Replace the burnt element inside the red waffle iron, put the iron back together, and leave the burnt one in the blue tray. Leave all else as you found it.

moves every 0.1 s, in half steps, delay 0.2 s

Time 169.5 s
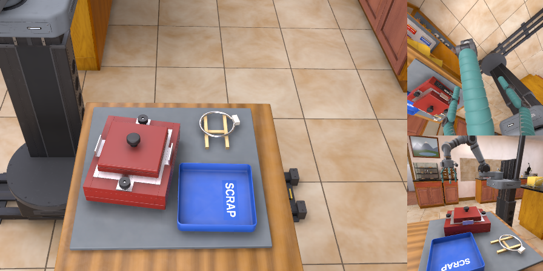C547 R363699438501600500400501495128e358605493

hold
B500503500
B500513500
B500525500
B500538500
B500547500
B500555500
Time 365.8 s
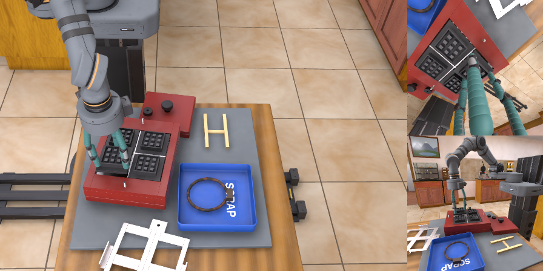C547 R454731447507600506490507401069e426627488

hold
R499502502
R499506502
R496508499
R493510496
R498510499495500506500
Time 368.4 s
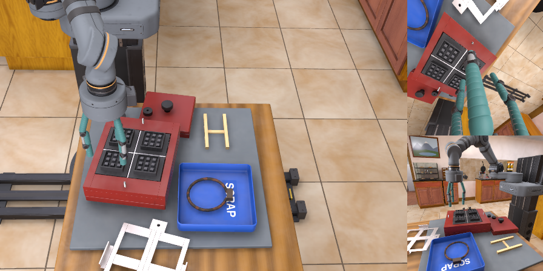C547 R454718441499600497468497405084e428621491

R502502464494536500460
R502504464494534500460
R502508464493534498460
R502508464493536498460
R502506464493536498500
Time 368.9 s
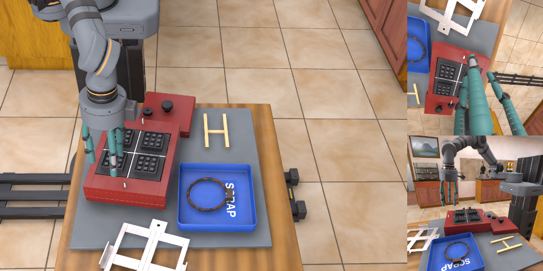C547 R454718431498600492438492422055e430626486

R504506463493534498500
R502508464491534498500
R502508464491534498500
R502506464493534496500
R502506462493536496500
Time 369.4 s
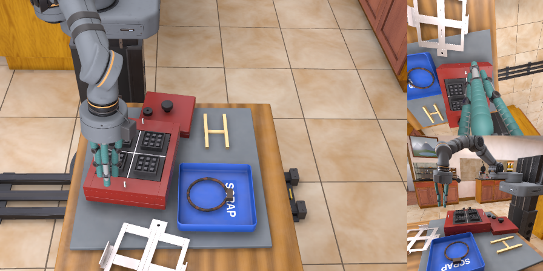C547 R455720422496599487416490447024e433630481

R502508462491536496500
R502508464491534496500
R501508466492534494500
R502508464492534494500
R502512462492534494500
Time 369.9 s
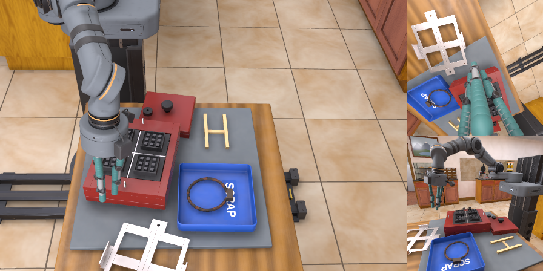C547 R455722412495598482403491479024e435636476

R503518460490534495500
R501526460490534495500
R500542456492534494500e510554476
R497558453492532494500
R495566460493522496500
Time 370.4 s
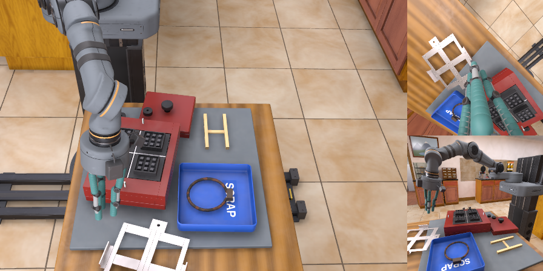C547 R455729401493597477401496512024e438646470

R496564470495512497500
R496552480
R498536486
R498522492
R499512496
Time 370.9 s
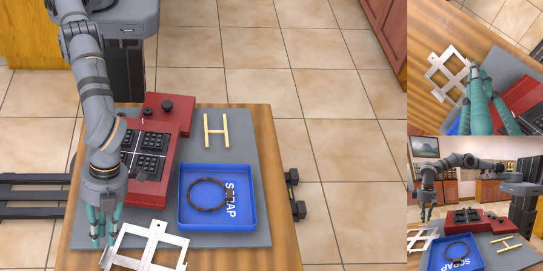C547 R454744393492597476403498524024e440659465

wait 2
R500500500
hold
R500502500
R502510499500502500500
R501518498
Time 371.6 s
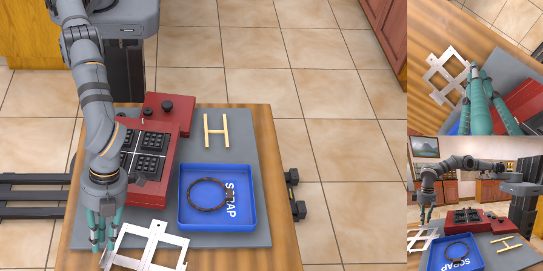C547 R454746393492597475403498524024e440661465

R500522494
R498522494
R499516496
R499512496500500500475
hold
